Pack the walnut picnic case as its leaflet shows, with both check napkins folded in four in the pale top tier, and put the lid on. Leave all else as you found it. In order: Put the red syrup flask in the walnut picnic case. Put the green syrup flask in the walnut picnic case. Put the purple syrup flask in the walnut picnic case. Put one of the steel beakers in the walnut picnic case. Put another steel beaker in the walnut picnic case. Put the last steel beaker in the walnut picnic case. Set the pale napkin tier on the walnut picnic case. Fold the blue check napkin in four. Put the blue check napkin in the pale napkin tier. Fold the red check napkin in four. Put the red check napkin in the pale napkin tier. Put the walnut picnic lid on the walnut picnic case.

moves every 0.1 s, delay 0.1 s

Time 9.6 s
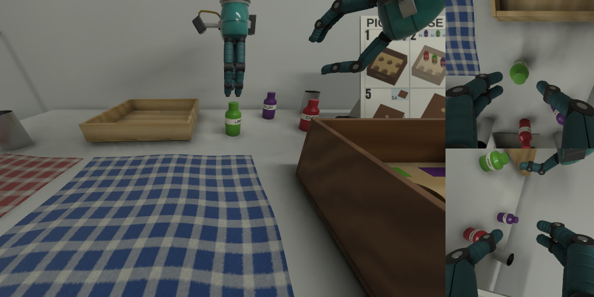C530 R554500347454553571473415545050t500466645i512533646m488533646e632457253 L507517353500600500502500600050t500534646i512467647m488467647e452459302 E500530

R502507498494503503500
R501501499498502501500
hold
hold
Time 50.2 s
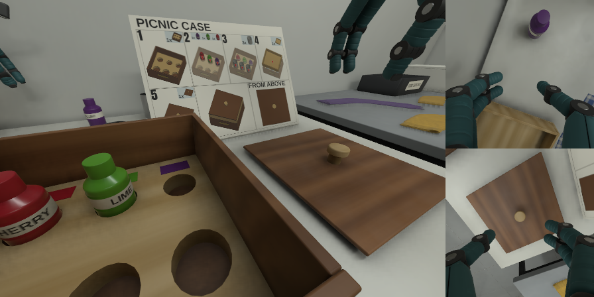C530 R550503314499600500501500600073t500454646i512545647m488545646e615449277 L380512352515598514570499429050t500535645i512467647m488467647e375458269 E500530

B503482471
B502489482
hold
hold
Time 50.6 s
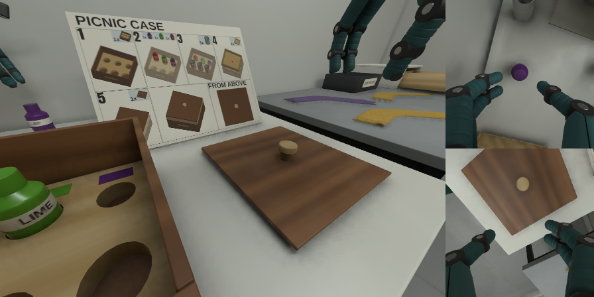C530 R550503314499600500501500600073t500454646i512545647m488545646e614449277 L380512352515598514570500429050t500535645i512467647m488467647e375458269 E500530

hold
hold
hold
hold
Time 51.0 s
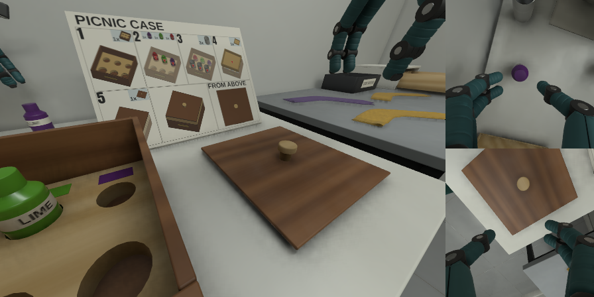C530 R550503314500600500501500600073t500454646i512545647m488545646e615449277 L380512352515598514570499429050t500535645i512467647m488467647e375458269 E500530

hold
hold
L501510500t500496500i500505500m500505500
L502521501
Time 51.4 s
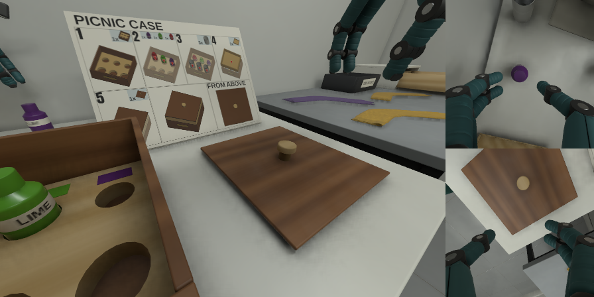C530 R550503314500600500501500600073t500454646i512545647m488545646e615449277 L380512352515598514570499429050t500535645i512467647m488467647e375458269 E500530

L502528501t500496500i500505500m500505500
L501529500501500500500t500496500i500505500m500505500
L500525500t500496500i500505500m500505500
L499518500t500496500i500505500m500505500
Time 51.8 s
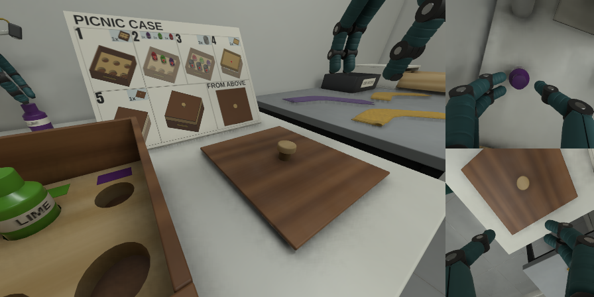C530 R550503314500600500501500600073t500454646i512545647m488545646e615449277 L381523352515598514570500429040t500530645i512473647m488473647e375462269 E500530

L500510500t500496500i500505500m500505500
Lt500496500i500505500m500505500
Lt500496500i500505500m500505500
Lt500496500i500505500m500505500
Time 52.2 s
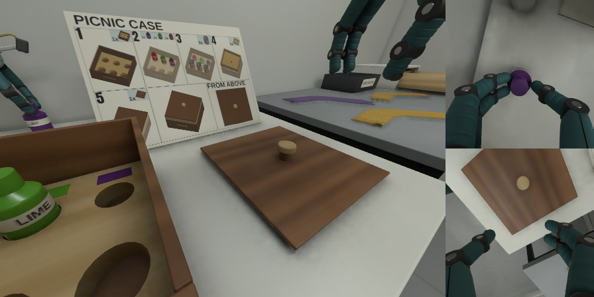C530 R550503314500600500501500600073t500454646i512545647m488545646e615449277 L381528352515598515570500429029t500525645i512479647m488479647e375465269 E500530

Lt500496500i500505500m500505500
Lt500496500i500505500m500502500
Lt500496501i500505500m500499500
Lt500500501i500501499m500501499
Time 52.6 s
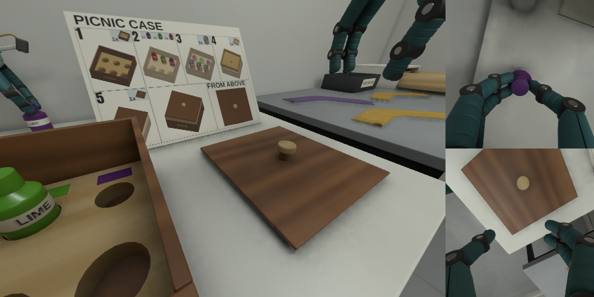C530 R550503314500600500501500600073t500454646i512545647m488545646e615449277 L381528352515598515570500429020t500520645i512484647m488483647e375464269 E500530

Lt500496498i500504498m500505498
Lt500492496i500507497m500507498
Lt500493497i500506498
Li500506498
L500498500t500493498m500507498
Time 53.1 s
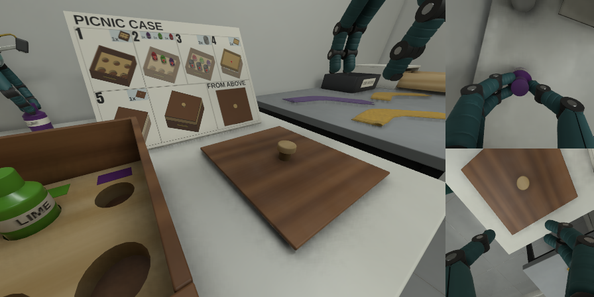C530 R550503314500600500501500600073t500454646i512545647m488545646e615449277 L381528352515598515570500429018t500519645i512485646m488484646e375464269 E500530

L502486499
L504474497500499500500i500507498
L508473494500493500500t500492497
L512479491500486500500
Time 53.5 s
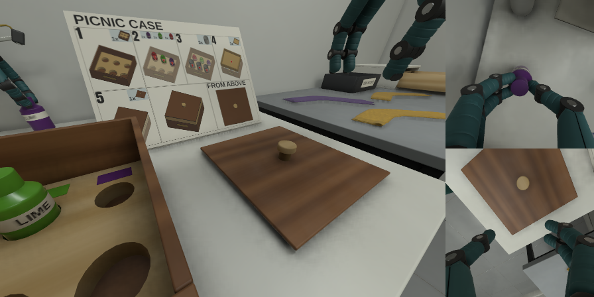C530 R550503314500600500501500600073t500454646i512545647m488545646e615449277 L382522352515598515570500429017t500519645i512486646m488485646e374462268 E500530

L516485489500482500500t500490496i500508497m500507498
L518488488500481500500
L518490487500482499500
L518490487500482499500t500491497
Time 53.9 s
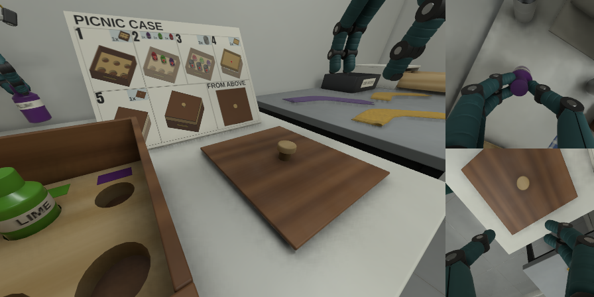C530 R550503314500600500501500600073t500454646i512545647m488545646e615449277 L388515347510598518586500448016t500519645i512486647m488485646e371457263 E500530

L518489487500482500500
L519489487500481500500
L519490487500481500500
L519490487500482499500
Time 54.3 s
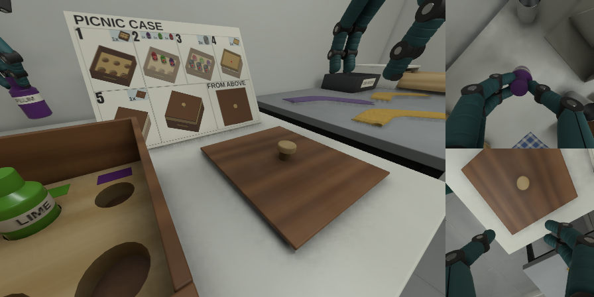C530 R550503314500600500501500600073t500454646i512545647m488545646e615449277 L396511341505598520596500473016t500519645i512486647m488485646e369453258 E500530

L519489487500482499500
L519489487500481500500
L519490487499481500500
L519490487499482499500e502494503
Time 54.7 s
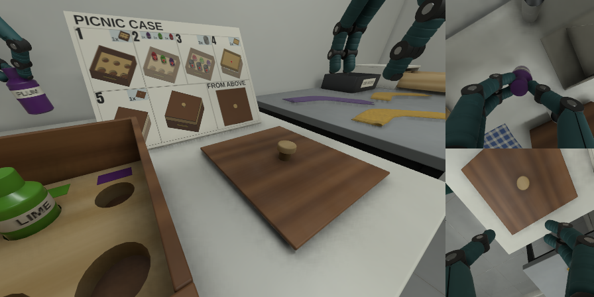C530 R550503314500600500501500600073t500454646i512545647m488545646e615449277 L404506336499598521600500501016t500519645i512486647m488485646e369451257 E500530

L519491487500482499500e503493503
L519491487500481500500
L519493487499481500500
L519492487500482500500
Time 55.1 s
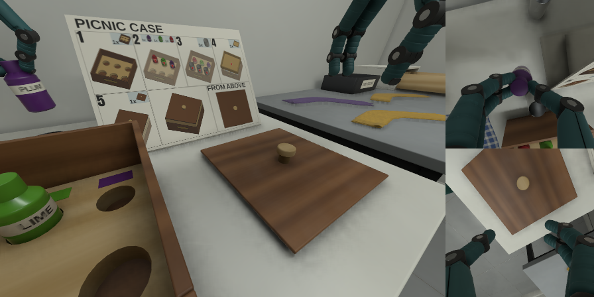C530 R550505314500600500501500600073t500454646i512545647m488545646e615450276 L412504329494598520596500528016t500519645i512486647m488485646e370450258 E500530

L519492487500482500500
L519493486500482500500
L520493487500481499500
L520494487499481499500
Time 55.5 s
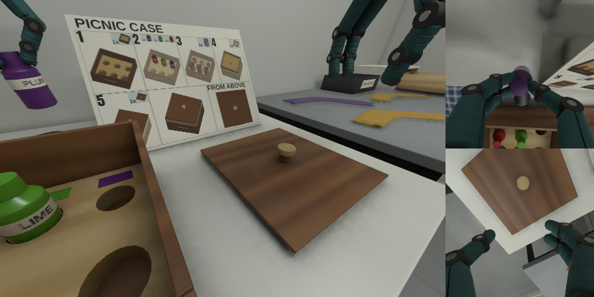C530 R550505314500600500501500600073t500454646i512545647m488545646e615450276 L420501323489598518585500553016t500519645i512486647m488485646e372449262 E500530

L520494487499482500500
L520495486500482500500e509496513
L520496486500481500500e510495513
L519497486500481500500
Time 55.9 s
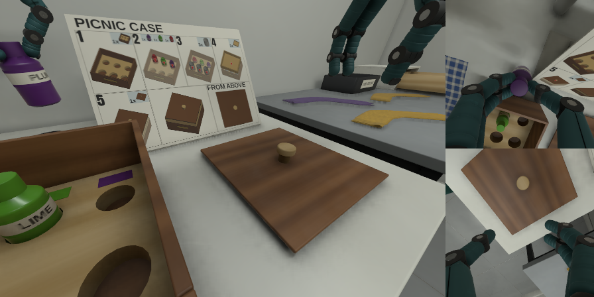C530 R550504314500600500501500600073t500454646i512545647m488545646e615450276 L428498318484598514567500574016t500519645i512486647m488485646e376448267 E500530

L519496487500482500500
L520499486499482500500
L520499486499481500500
L521499486500481499500
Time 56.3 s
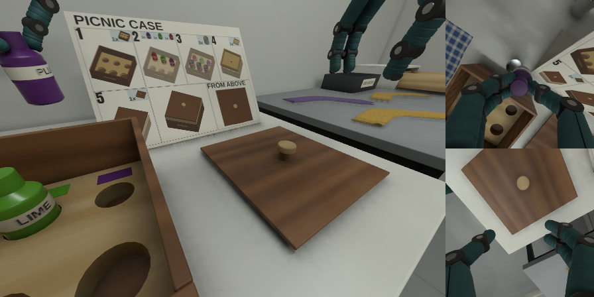C530 R550503314500600500501500600073t500454646i512545647m488545646e615449277 L436496311481598509544500590016t500519645i512486647m488485646e381446273 E500530

L520499486500482499500
L520499486500482500500
L520500486500481500500e515490511
L521500486500481500500e515485509
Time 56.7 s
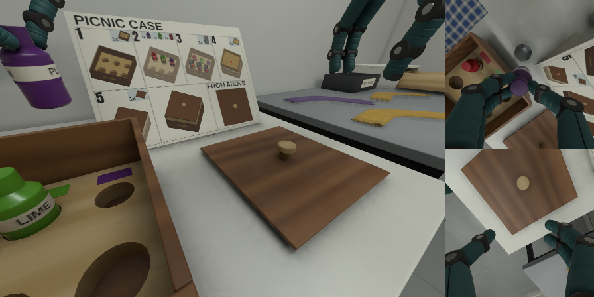C530 R550503314500600500501500600073t500454646i512545647m488545646e615449277 L445495305479598504518500598016t500519645i512486647m488485646e386446279 E500530

L520499486499482500500e514489509
L520500486499482500500
L520500487500481500500
L520500486500481499500
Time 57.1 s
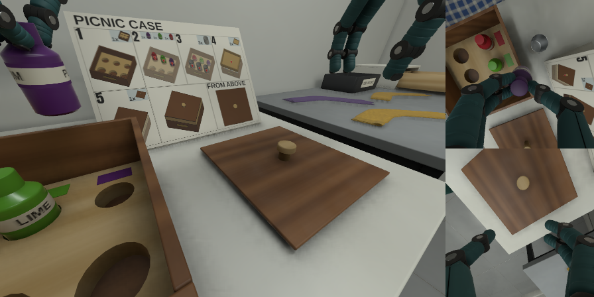C530 R550503314500600500501500600073t500454646i512545647m488545646e615449277 L453496299479598498490500599016t500519645i512486647m488485646e393441283 E500530

L519501487500482499500
L518503487500482500500
L516509488500483500500
L514517490500486500500
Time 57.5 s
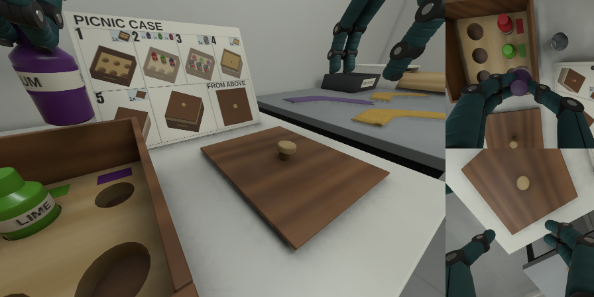C530 R550503314500600500501500600073t500454646i512545647m488545646e615449277 L462496292480598492463500593016t500519645i512486647m488485646e399440287 E500530

L510531493499492500500
L505541497
L501537499e500516505
L500525500
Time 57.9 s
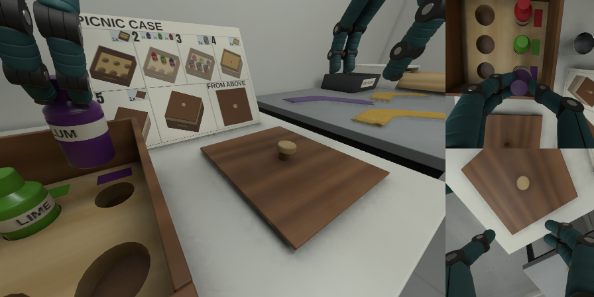C530 R550503314500600500501500600073t500454646i512545647m488545646e615449277 L466509289481598489451500587016t500519645i512486647m488485646e402446291 E500530

L500512500
hold
L500500500
hold
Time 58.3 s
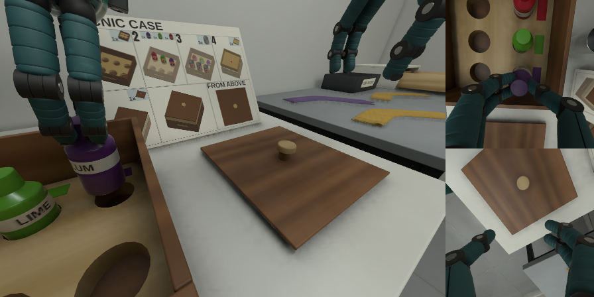C530 R550503314500600500501500600073t500454646i512545647m488545646e615449277 L466516289482598489451500587016t500519645i512486647m488485646e403449292 E500530

hold
L499502501498500498500
L498504501496500497500
L498505502495500497500
L499505501496500498500
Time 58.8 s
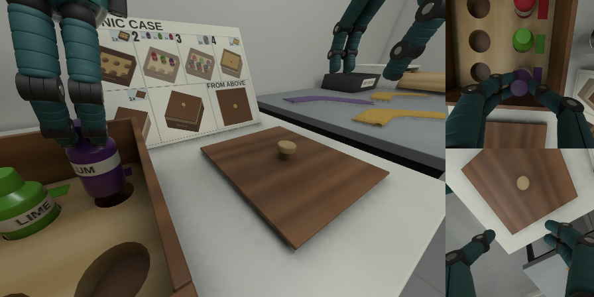C530 R550503314500600500501500600073t500454646i512545647m488545646e615449277 L466517289484598486451504587016t500519645i512486647m488485646e401450291 E500530

L500505501
L500505500
L500506500
L500506499
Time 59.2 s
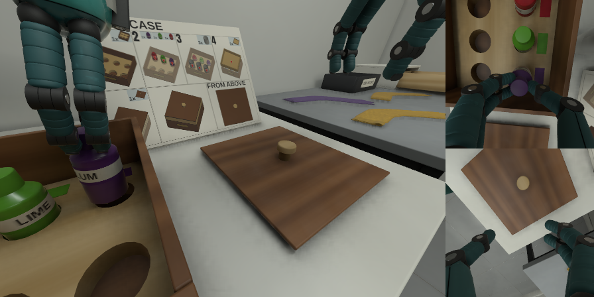C530 R550503314500600500501500600073t500454646i512545647m488545646e615449277 L465519290486597483451508587016t500519645i512486647m488485646e400452291 E500530

L500505500
L499507500m500508497
L499499500
hold
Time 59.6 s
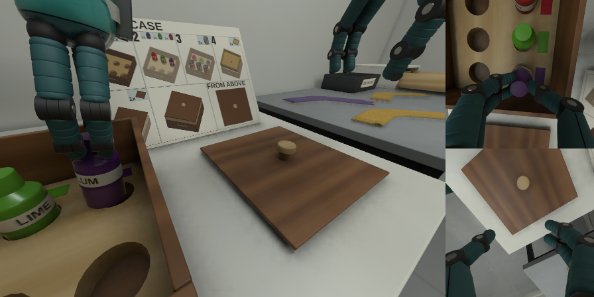C530 R550503314500600500501500600073t500454646i512545647m488545646e615449277 L466521290486598483451508587016t500519645i512486646m488485646e400453291 E500530

hold
hold
hold
hold
L500491500
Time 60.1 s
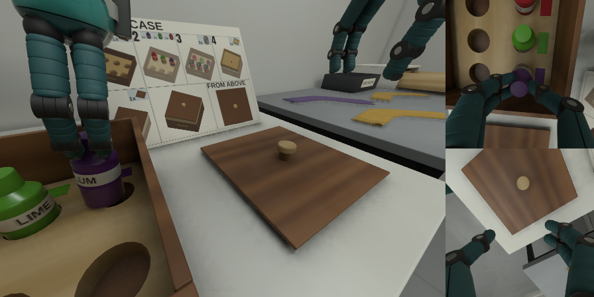C530 R550503314500600500501500600073t500454646i512545647m488545646e615449277 L465520290486597483451508587016t500519645i512486646m488485646e400453291 E500530

L500485499
L500488499
hold
hold
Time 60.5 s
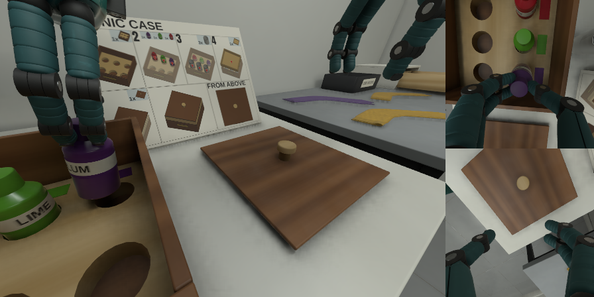C530 R550503314500600500501500600073t500454646i512545647m488545646e615449277 L465516289486597483451508587016t500519645i512486646m488485646e400451291 E500530

hold
L500501500501500498500
L499503500503500494500
L499505500505500492500
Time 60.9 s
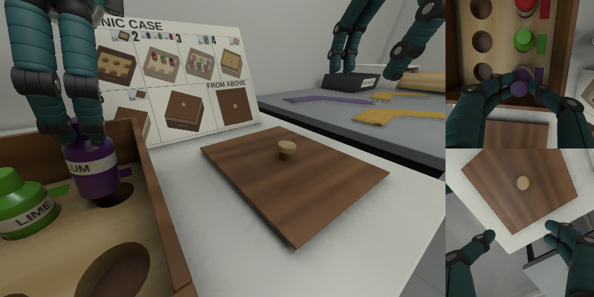C530 R550503314500600500501500600073t500454646i512545647m488545646e615449277 L465516290488598484451508587016t500519645i512486646m488485646e399451290 E500530

L498506500505500492500
L499506500503500495500
L500505500
L501505500
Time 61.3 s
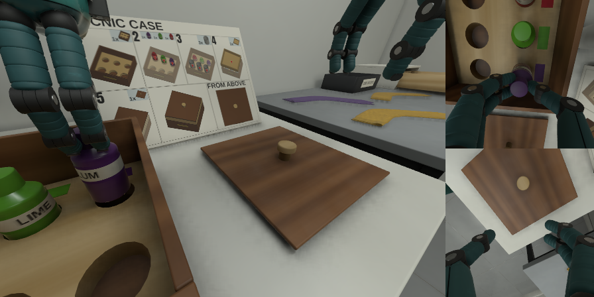C530 R550503314500600500501500600073t500454646i512545647m488545646e615449277 L465519290497599489452508587016t500519645i512486646m488485646e393453286 E500530

L500505500
L499506500
L500506500
L500506500
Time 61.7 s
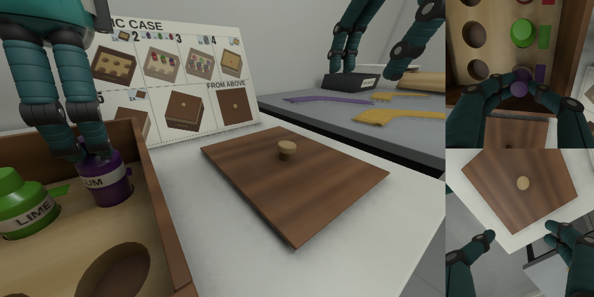C530 R550503314500600500501500600073t500454646i512545647m488545646e615449277 L465521290497599489452508587016t500519645i512486646m488485646e393454287 E500530

L500505500
L500505500
L500505500
L500505500
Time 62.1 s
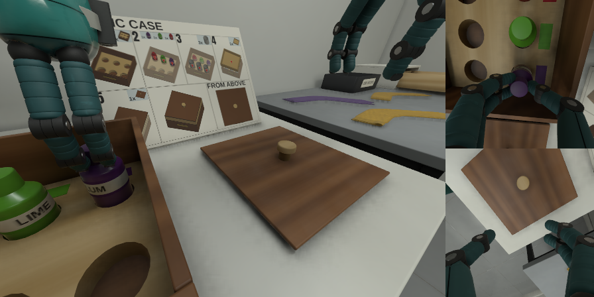C530 R550503314500600500501500600073t500454646i512545647m488545646e615449277 L465524290497599489452508587016t500519645i512486646m488485646e393455287 E500530

L500506500
L500506500
L500505500
L500500500
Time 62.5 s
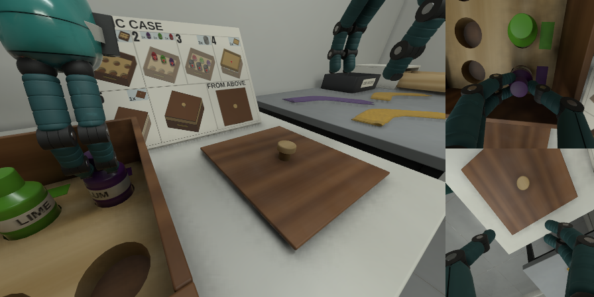C530 R550503314500600500501500600073t500454646i512545647m488545646e615449277 L465526290497599489452508587016t500519645i512486646m488485646e393457287 E500530

hold
hold
hold
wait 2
Lt500494498i500505498m500506498
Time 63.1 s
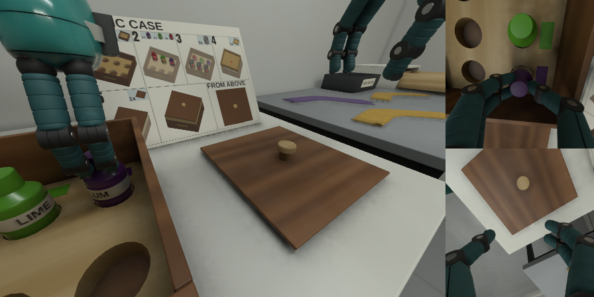C530 R550503314500600500501500600073t500454646i512545647m488545646e615449277 L465526290497599489452508587016t500519645i512486646m488485646e393457287 E500530

L500499500t500499500i500501500m500501500
Lt500501500i500499500m500499500
L500496500t500502500i500498500m500497500
L500485500t500503500i500497500m500496500
L500473500t500505500i500493500m500494500
L499460502500502500500t500514500i500484500m500486500
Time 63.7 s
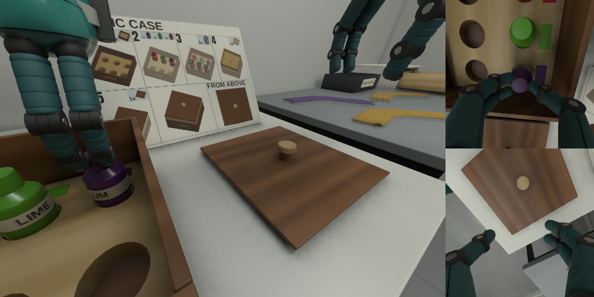C530 R550503314500600500501500600073t500454646i512545647m488545646e615449277 L465521290497599489452508587023t500522645i512483647m488481646e393455287 E500530

L497452505500504500500t500521500i500477500m500479500
L494450510501510501500t500520500i500478500m500478500
L491451514502515502500t500512500
L490451517502517502500
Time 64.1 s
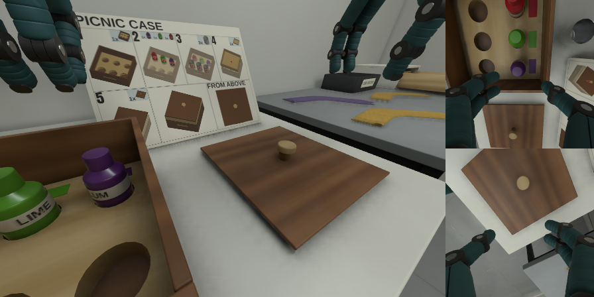C530 R550503314500600500501500600073t500454646i512545647m488545646e615449277 L463501293495600491462506592067t500543645i512460647m488460647e392446284 E500530

L489452517501517502500e502478494
L488453517501518502500e504479494
L488453518502518502500e504475491
L487457521502518502500e504470488
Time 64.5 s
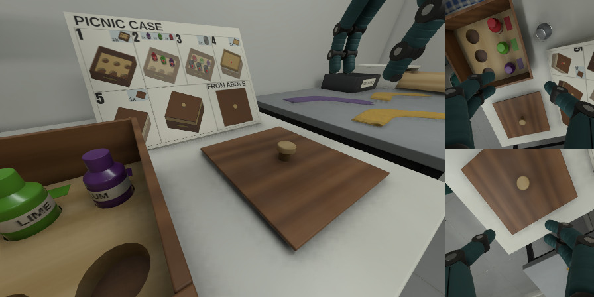C530 R550503314500600500501500600073t500454646i512545647m488545646e615449277 L458480300491600495487504599073t500546645i512456647m488455646e393437282 E500530

L485462524502518502500e504470486
L482467528503518502500e503473486
L479476530503518502500e503483491
L477481534503518502500e502489494
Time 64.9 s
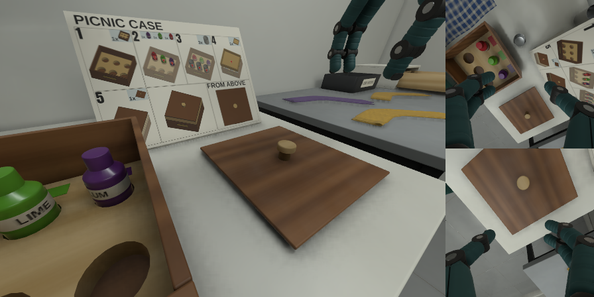C530 R550503314500600500501500600073t500454646i512545647m488545646e615449277 L451464312488599501514501599073t500546645i512456647m488455646e395425276 E500530

L475488538503518502500e502496499
L473493541503518502500
L472498543502518503500
L472500544503518503500
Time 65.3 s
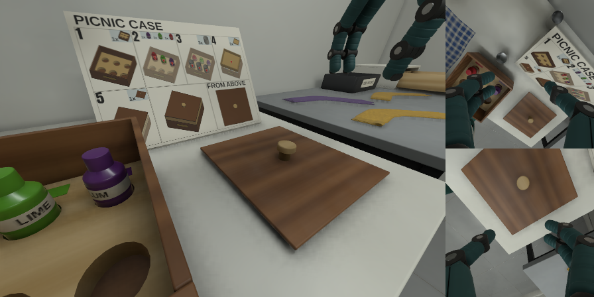C530 R550503314500600500501500600073t500454646i512545647m488545646e615449277 L441459329487599507539498592073t500546645i512456647m488455646e395423275 E500530

L472502544503518502500
L472504543503518502500
L473507541503518502500
L475513538503518502500
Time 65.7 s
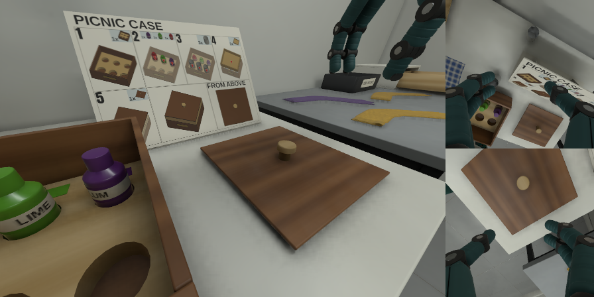C530 R550503314500600500501500600073t500454646i512545647m488545646e615449277 L429460348488598514562497578073t500546645i512456647m488455646e397427279 E500530

L478518535503518502500
L480526531503518503500
L483532527503518503500
L485539523503518502500
